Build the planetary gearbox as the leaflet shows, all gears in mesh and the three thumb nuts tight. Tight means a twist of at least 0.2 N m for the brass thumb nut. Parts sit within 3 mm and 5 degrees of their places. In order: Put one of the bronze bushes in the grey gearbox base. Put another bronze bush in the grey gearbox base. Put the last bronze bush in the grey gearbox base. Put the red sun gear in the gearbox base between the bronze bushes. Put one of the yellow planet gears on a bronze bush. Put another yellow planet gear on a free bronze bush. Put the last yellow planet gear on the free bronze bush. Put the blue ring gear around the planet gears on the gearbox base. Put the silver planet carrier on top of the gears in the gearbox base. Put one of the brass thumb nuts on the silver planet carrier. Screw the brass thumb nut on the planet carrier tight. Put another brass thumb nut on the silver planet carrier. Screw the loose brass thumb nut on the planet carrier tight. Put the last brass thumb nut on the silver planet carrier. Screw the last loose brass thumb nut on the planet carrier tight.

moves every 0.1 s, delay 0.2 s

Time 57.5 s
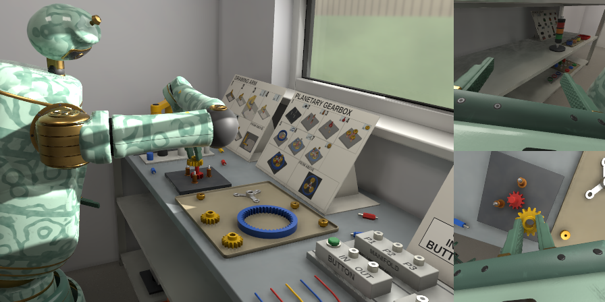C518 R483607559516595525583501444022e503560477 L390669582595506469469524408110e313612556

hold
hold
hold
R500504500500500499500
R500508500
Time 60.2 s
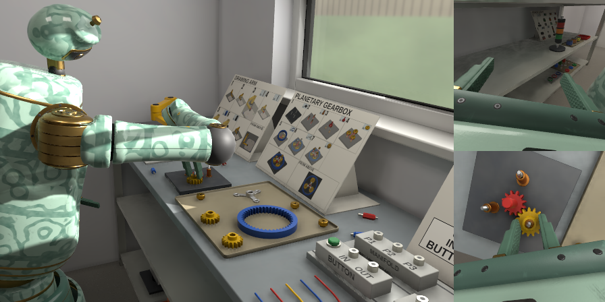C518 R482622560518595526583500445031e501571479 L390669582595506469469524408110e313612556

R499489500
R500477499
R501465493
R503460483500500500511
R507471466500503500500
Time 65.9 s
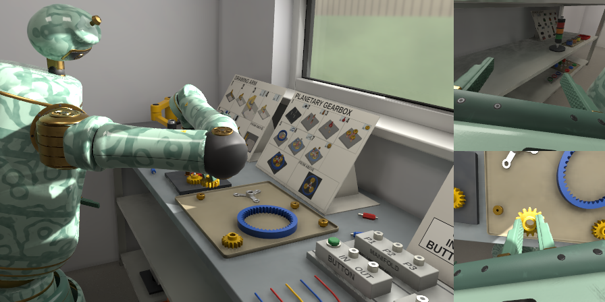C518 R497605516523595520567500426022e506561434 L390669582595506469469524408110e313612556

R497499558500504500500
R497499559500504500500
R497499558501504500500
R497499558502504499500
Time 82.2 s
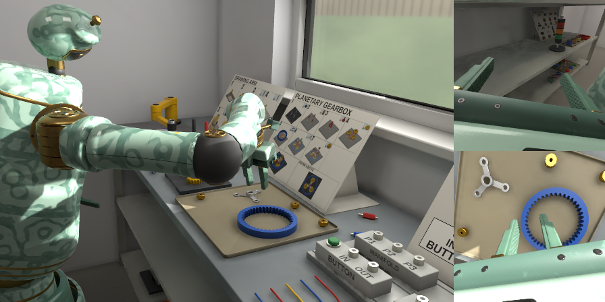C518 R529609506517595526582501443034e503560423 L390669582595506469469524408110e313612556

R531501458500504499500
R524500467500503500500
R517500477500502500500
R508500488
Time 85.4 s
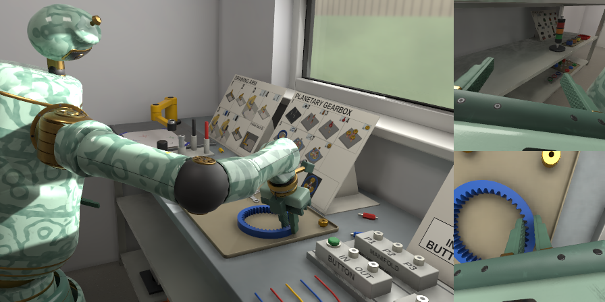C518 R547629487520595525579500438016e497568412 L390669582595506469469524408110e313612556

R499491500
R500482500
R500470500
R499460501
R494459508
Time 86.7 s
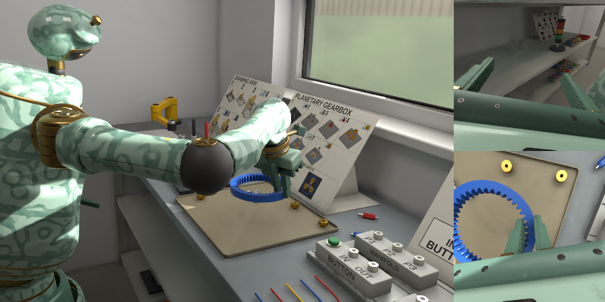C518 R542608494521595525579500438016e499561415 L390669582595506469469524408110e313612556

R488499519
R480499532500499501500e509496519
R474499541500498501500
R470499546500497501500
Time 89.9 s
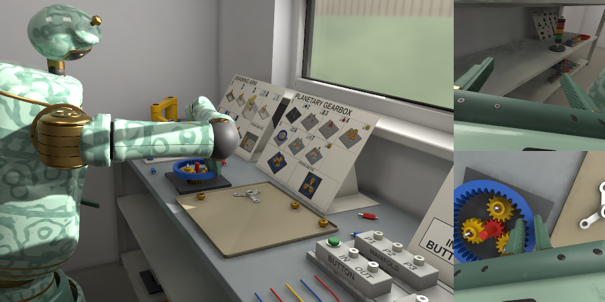C518 R498621561517595527585500447016e503567475 L390669582595506469469524408110e313612556

R500509500
R499508499
R499507499
hold
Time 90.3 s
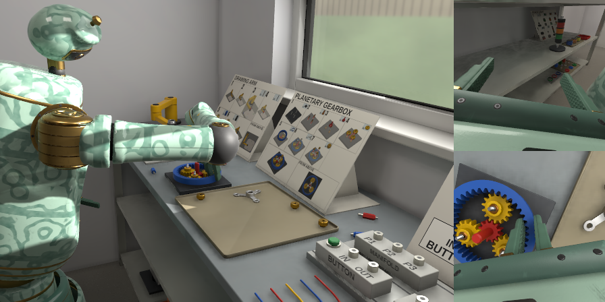C518 R498624561517595528585500447016e503569475 L390669582595506469469524408110e313612556

R500501500
hold
hold
R500500500500500500515
R500499500500500500510
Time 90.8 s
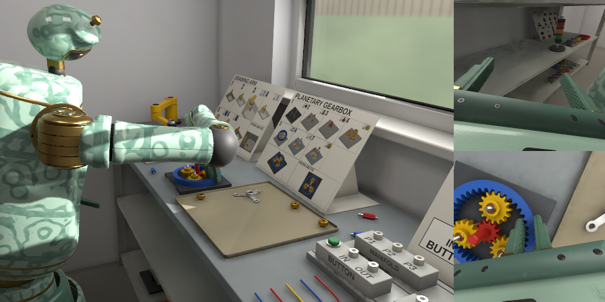C518 R498626561517595528585501447016e503570475 L390669582595506469469524408110e313612556

hold
hold
hold
hold
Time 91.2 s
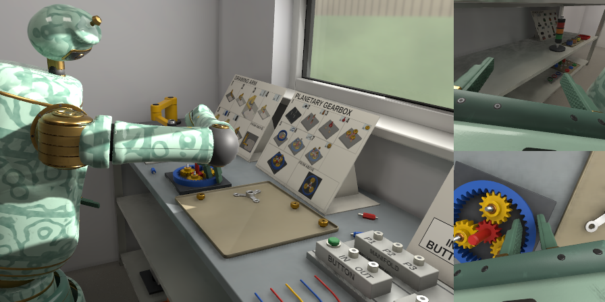C518 R498626561517595528585501447026e503570475 L390669582595506469469524408110e313612556

hold
R499489500
R500477499
R502462498
R507455494500499500514
R519464484500496500500
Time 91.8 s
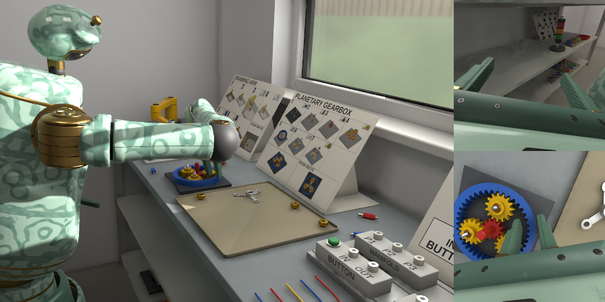C518 R498620561517595528585500447026e503568474 L390669582595506469469524408110e313612556

R531480473500492500500
R539494465500490500500
R540503464501489500500
R538508466501490499500
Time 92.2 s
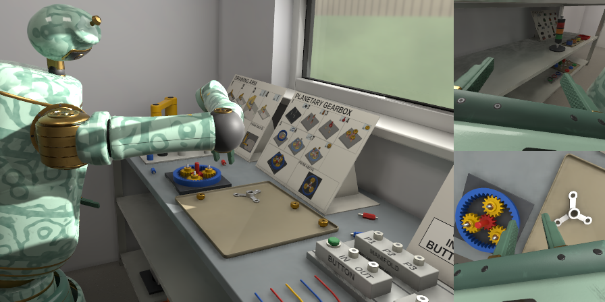C518 R507607553515594529589500454040e506559467 L390669582595506469469524408110e313612556

R533509470501491499500
R522513480
R510516490500498500500
R503512496
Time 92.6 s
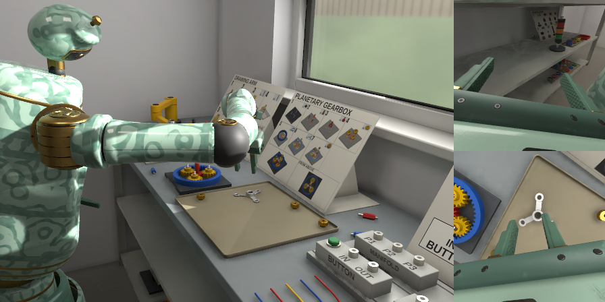C518 R522611540511594533594501466040e508562451 L390669582595506469469524408110e313612556

hold
R500500500
hold
R500501500
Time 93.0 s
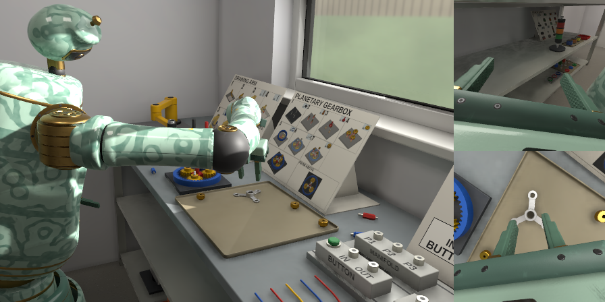C518 R524615539511594533594501467040e508564449 L390669582595506469469524408110e313612556

R500508501
R500517502
R501524504
R501526504
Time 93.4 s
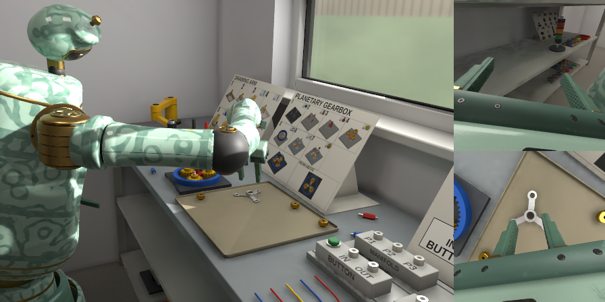C518 R524616539511594533594500467040e508565449 L390669582595506469469524408110e313612556

R501522504
R501516502
R500508501
hold
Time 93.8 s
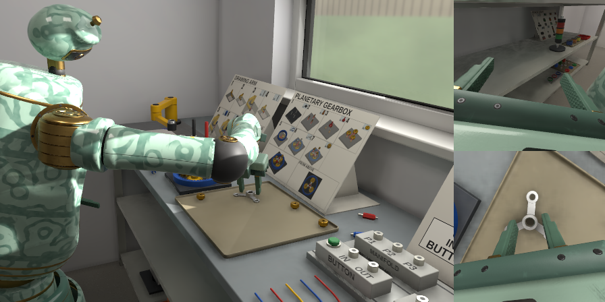C518 R525627541511594533594501467040e507570451 L390669582595506469469524408110e313612556

hold
R499500500499500500460
hold
hold
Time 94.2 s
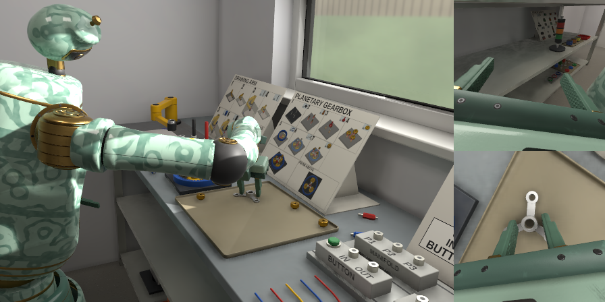C518 R525628541511594533594501467035e507572451 L390669582595506469469524408110e313612556

R500501500
R500496500
R500489500
R500476500
R500464500
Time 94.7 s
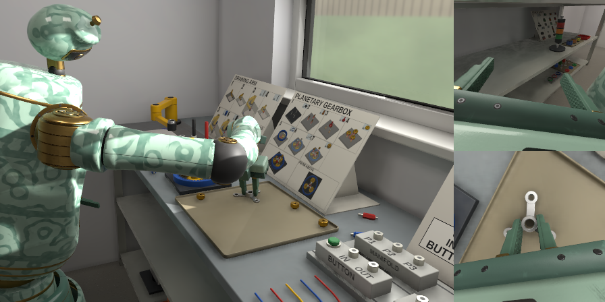C518 R525628541511594532594500467025e507571452 L390669582595506469469524408110e313612556

R495459504
R488463510
R483474513
R484486512
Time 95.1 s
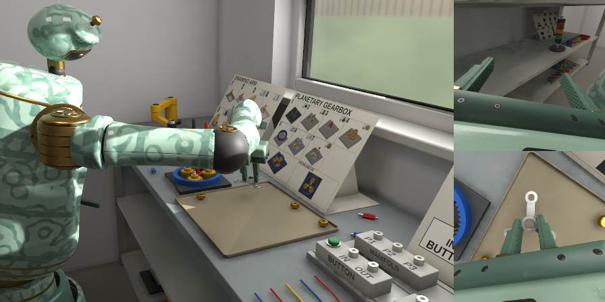C518 R524615541511594532594500467025e508564452 L390669582595506469469524408110e313612556

R488495508
R495499504501500500500
hold
hold
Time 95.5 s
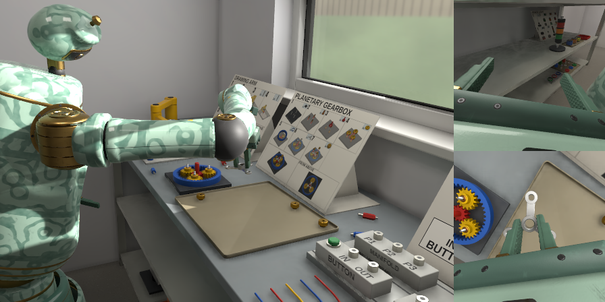C518 R518608546511594532594500467025e507560456 L390669582595506469469524408110e313612556

hold
R493499504500503500500
R486499509499506500500
R476499517499510500500
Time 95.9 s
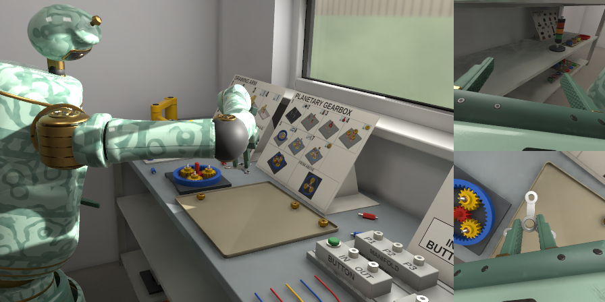C518 R518608546511594533594500467025e507561456 L390669582595506469469524408110e313612556

R470499522499513500500
R465499525500515500500
R464499526500516500500
R463499527500516500500
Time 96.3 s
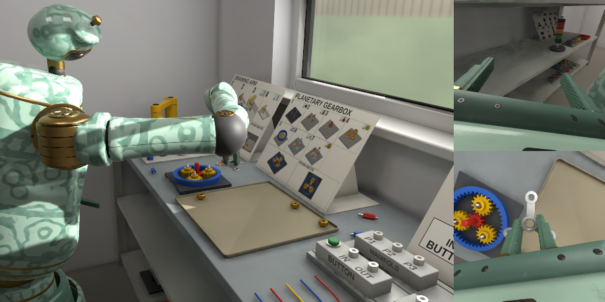C518 R511608551514594530590500457025e506560464 L390669582595506469469524408110e313612556

R463499527501515500500
R464499526501515499500
R467500523501514499500
R477502516501510499500
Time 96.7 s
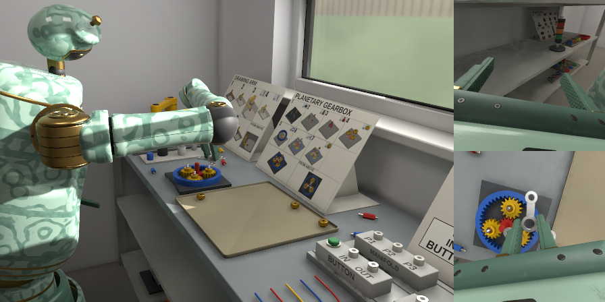C518 R496608562521594526578500438025e502558479 L390669582595506469469524408110e313612556

R488505508501505500500
R496504502
R499501500
R499499500500500500500
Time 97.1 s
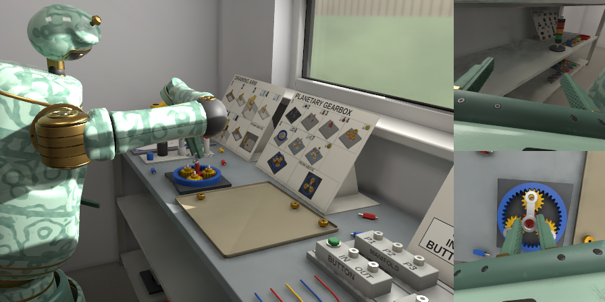C518 R484609570526594523566500425025e496558490 L390669582595506469469524408110e313612556

hold
R500500500
R500504499499502500500
R500509499499503500500
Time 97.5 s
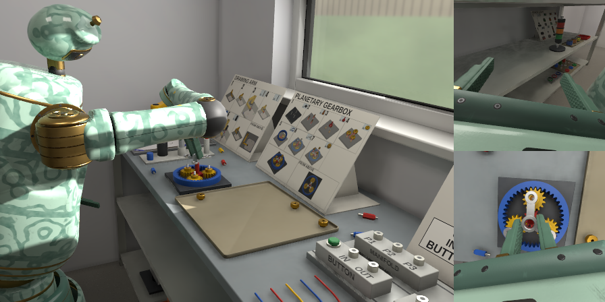C518 R483609570526594523566500425025e496558490 L390669582595506469469524408110e313612556

R500511500
R500511500
R499512499
R499513499
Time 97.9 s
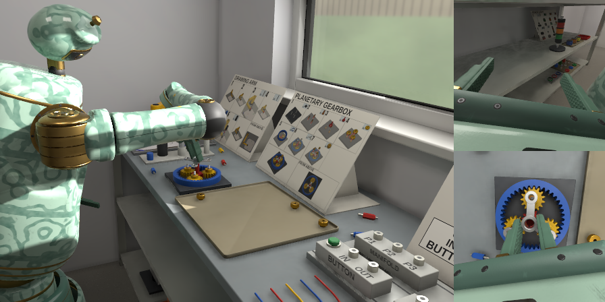C518 R484613570526594521564500423025e496560491 L390669582595506469469524408110e313612556

R500512500
R500510500
hold
R499502499
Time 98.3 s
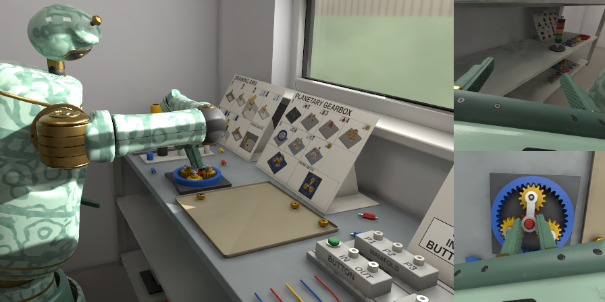C518 R484618570526594521564500423025e496563491 L390669582595506469469524408110e313612556

hold
hold
R500501499499500500514
R500500499499500500511
R499500500500500500500
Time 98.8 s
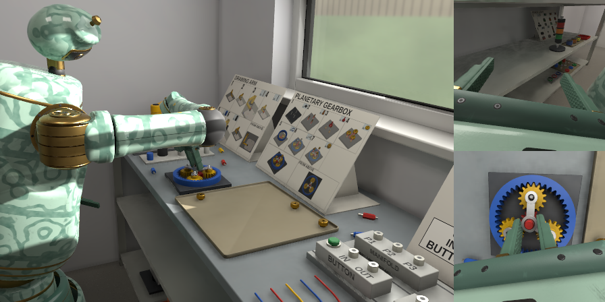C518 R483619570527594522564500423025e496564491 L390669582595506469469524408110e313612556

hold
R500500500
hold
hold
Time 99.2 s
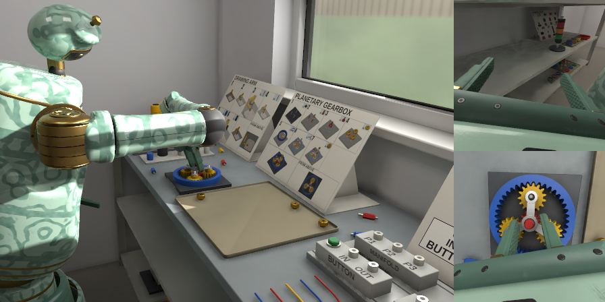C518 R483619570526594521564500423036e496564491 L390669582595506469469524408110e313612556

hold
R500491500
R500481498500500500505
R501472491499499500500
R502471484498496501500
R502479483495491501500
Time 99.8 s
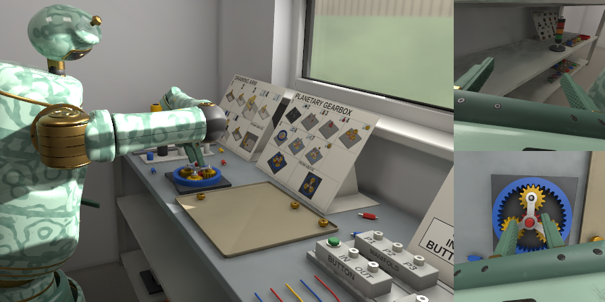C518 R484615570527594521564500423039e496561491 L390669582595506469469524408110e313612556

R501491484493487502500
R501498482492485503500
R502501479492484503500
R503501476492484503500
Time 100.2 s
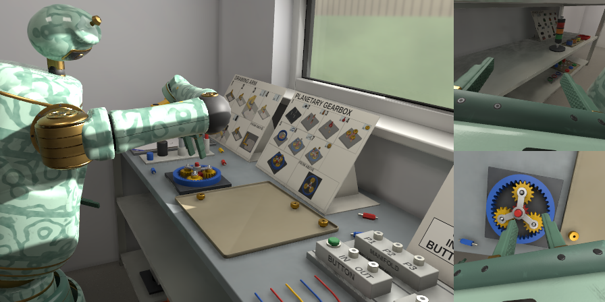C518 R484607563522596518574496433041e499555486 L390669582595506469469524408110e313612556

R503502475492484504500e507500482
R503503474493484504500
R502503474493484504500
R503502474493484504500
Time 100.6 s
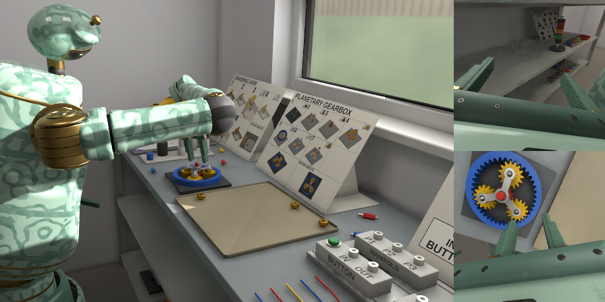C518 R486608553514598511588493453041e502553479 L390669582595506469469524408110e313612556

R503502475494484505500
R502502475494483505500
R502503476494484505500
R502504480495486505500
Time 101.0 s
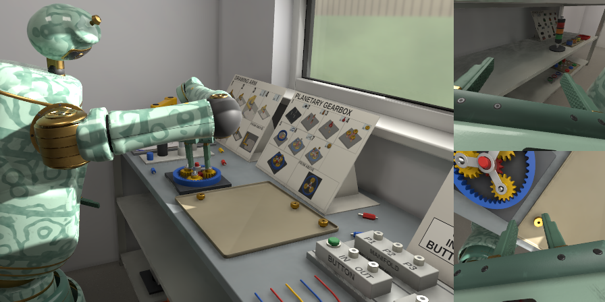C518 R487609544507600506596495472041e504553471 L390669582595506469469524408110e313612556

R501507484497489504500
R501511489498493502500
R501515493
R500511497
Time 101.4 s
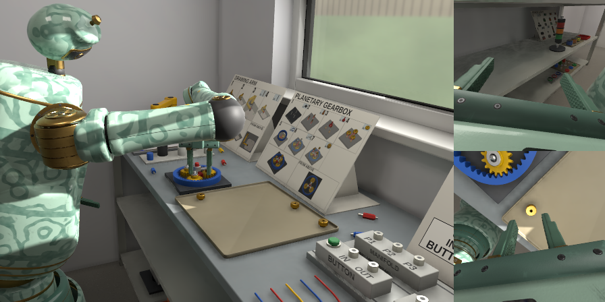C518 R488611535499600500600501494041e506552465 L390669582595506469469524408110e313612556

hold
hold
R500507500
R500516500
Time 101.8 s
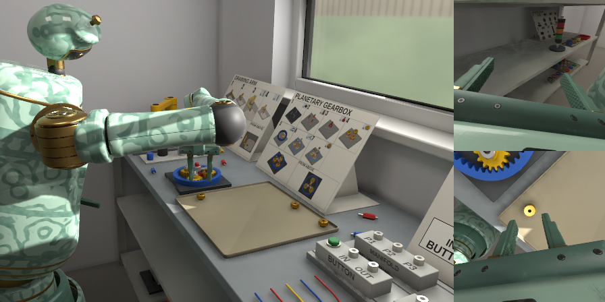C518 R488615533499600499600501495041e506555464 L390669582595506469469524408110e313612556

R500523499
R500524499
R499520499
R500515500
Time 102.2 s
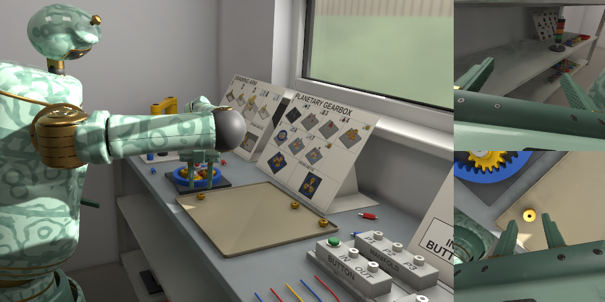C518 R488622533499600499600501495041e506558464 L390669582595506469469524408110e313612556

R500508500
hold
hold
R499500500500500500460
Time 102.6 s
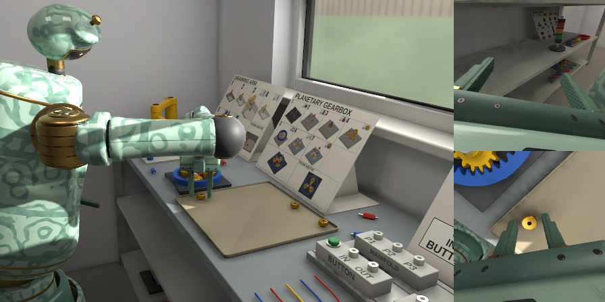C518 R488628533499600499600501495041e506562464 L390669582595506469469524408110e313612556

hold
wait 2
R500498499
R500491500
R500482500
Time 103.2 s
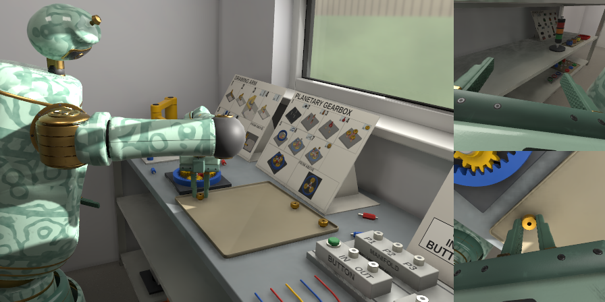C518 R488628533499600499600501495023e506562464 L390669582595506469469524408110e313612556

R500470500
R499462501
R497460510
R496467518
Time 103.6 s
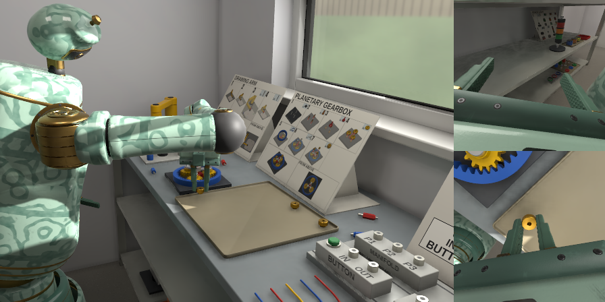C518 R488621533499600499600501495023e506558464 L390669582595506469469524408110e313612556

R496480521
R496492517
R498498510
R499499504501500500500
